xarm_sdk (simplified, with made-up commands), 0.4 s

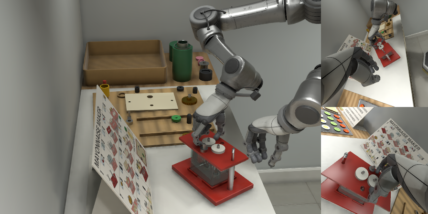R 608 -158 128, 4 0 -100, 100 1 4, 30, tips 14 18 124, 16 83 123, 7 47 79, -11 43 70. L 653 116 248, 0 0 -100, -6 100 0, 14, tips 16 -35 134, 25 -66 135, 6 -66 135, -11 -66 131. Base. Camera 1401 764 925, -49 -72 -49, -83 56 0
right.set_servo_cartesian([607.9, -158.3, 128.5, 177.8, 0.0, 90.6])
right.set_gripper_position(250)
right.move_thumb(14.2, 18.3, 123.7)
right.move_index(16.4, 83.1, 123.4)
right.move_middle(7.0, 46.9, 78.7)
right.move_ring(-10.8, 43.2, 70.4)
left.set_servo_cartesian([653.2, 116.4, 248.2, 179.8, 0.2, -176.8])
left.set_gripper_position(115)
left.move_thumb(16.1, -35.4, 134.2)
left.move_index(24.5, -65.7, 135.2)
left.move_middle(6.3, -65.7, 135.3)
left.move_ring(-11.2, -66.3, 131.4)
base.move(0.0, 0.0, 0.0)

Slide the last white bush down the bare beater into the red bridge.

right.set_servo_cartesian([607.7, -163.0, 179.5, 177.9, 0.0, 90.0])
right.set_gripper_position(272)
right.move_thumb(14.2, 16.7, 123.3)
right.move_index(16.3, 83.0, 123.4)
right.move_middle(7.0, 46.7, 80.3)
right.move_ring(-10.8, 43.1, 70.8)
left.set_servo_cartesian([653.3, 116.3, 248.2, 179.7, 0.2, -176.8])
left.set_gripper_position(116)
left.move_thumb(15.8, -35.8, 134.3)
left.move_index(24.7, -65.8, 135.0)
left.move_middle(6.3, -65.5, 135.4)
left.move_ring(-11.3, -66.2, 131.4)
base.move(-0.1, 0.0, 0.0)
